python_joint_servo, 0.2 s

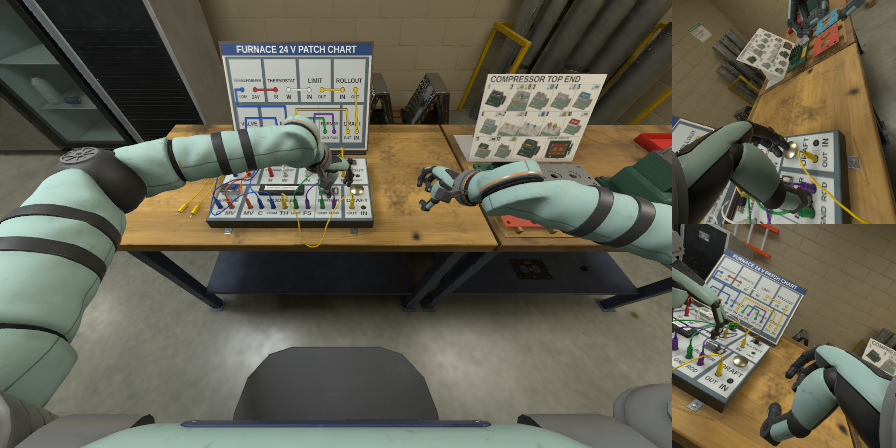R joints 49 76 -48 130 59 -67 104, 476 -193 208, 18 35 -92, 98 -6 16, 23, tips 13 15 91, 13 64 92, 5 37 62. L joints 82 38 -74 91 83 -61 45, 539 -7 169, 1 1 -100, -70 72 0, 54, tips 13 -6 104, 20 -72 105, 5 -72 105. Torso joints 287. Base. Head 0 49. Camera 113 -1 587, 59 0 -80, 0 -100 0
right.servo_j([0.859, 1.320, -0.829, 2.271, 1.034, -1.165, 1.809])
right.gripper.move(0.023)
right.move_thumb(0.013, 0.015, 0.091)
right.move_index(0.013, 0.064, 0.092)
right.move_middle(0.005, 0.037, 0.062)
left.servo_j([1.431, 0.671, -1.284, 1.580, 1.453, -1.070, 0.792])
left.gripper.move(0.054)
left.move_thumb(0.013, -0.006, 0.104)
left.move_index(0.020, -0.072, 0.105)
left.move_middle(0.005, -0.072, 0.105)
torso.move(0.287)
base.move(0.000, 0.000, 0.000)
head.move(0.000, 0.851)

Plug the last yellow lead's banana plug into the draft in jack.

right.servo_j([0.863, 1.308, -0.832, 2.270, 1.031, -1.176, 1.817])
right.move_index(0.013, 0.063, 0.092)
left.servo_j([1.407, 0.710, -1.254, 1.588, 1.578, -1.034, 0.534])
left.move_index(0.020, -0.073, 0.105)
left.move_middle(0.005, -0.073, 0.105)
head.move(0.001, 0.849)
